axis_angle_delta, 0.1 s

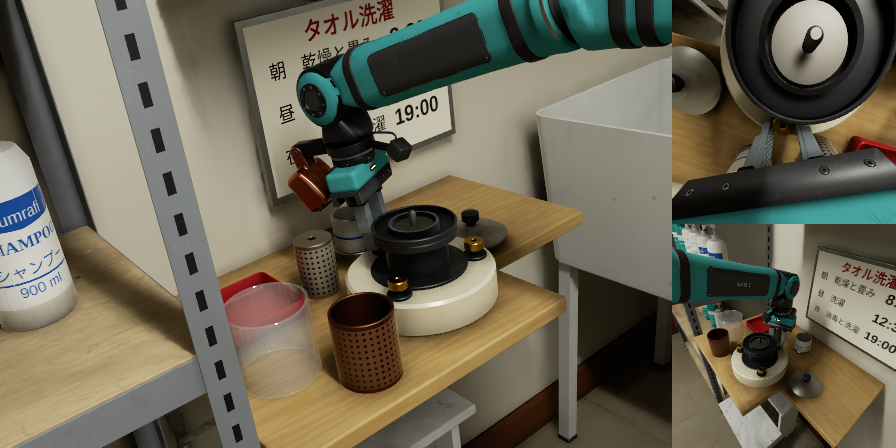R 790 61 75, -13 -6 -99, -40 92 0, 31. Camera 59 667 518, 74 -54 -40, -64 -75 -16

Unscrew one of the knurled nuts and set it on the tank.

position: 0.0 -0.3 0.0; rotation: 0.00 0.00 -1.00 33.1; gripper: 4.0
